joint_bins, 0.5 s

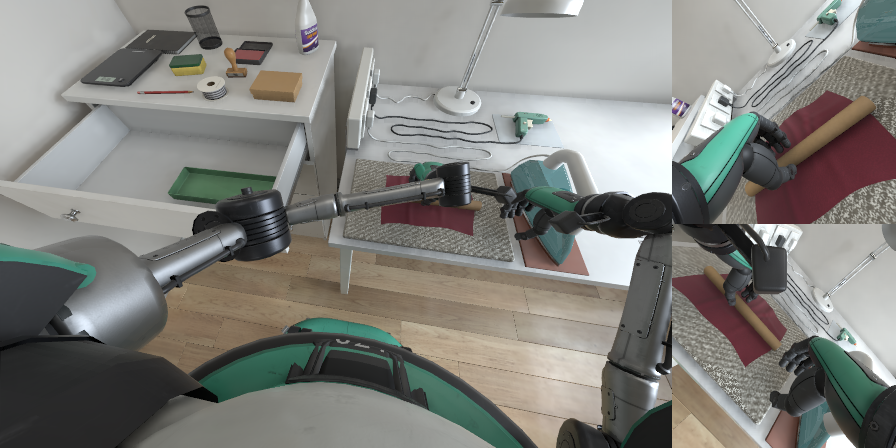R joints 0 20 19 122 37 -86 -18, 431 -329 88, -2 0 -100, 96 27 -2, 40, tips 15 20 124, 21 74 125, 4 74 125, -12 75 122, -28 77 109. L joints 57 -5 -75 74 6 -79 70, 517 -152 49, 9 3 -100, -99 7 -9, 25, tips 14 -25 124, 21 -65 125, 4 -65 126, -13 -62 122, -28 -61 109. Torso joints 240. Base. Camera 126 12 534, 48 10 -87, 17 -99 -2

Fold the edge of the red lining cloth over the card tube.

127 118 104 135 105 133 142 105 128 128 128 128 128 128 128 128 128 128 128 128 128 128 128 142 166 115 189 164 113 126 107 129 131 128 128 122 128 128 121 128 128 118 128 128 115 128 128 128 128 128
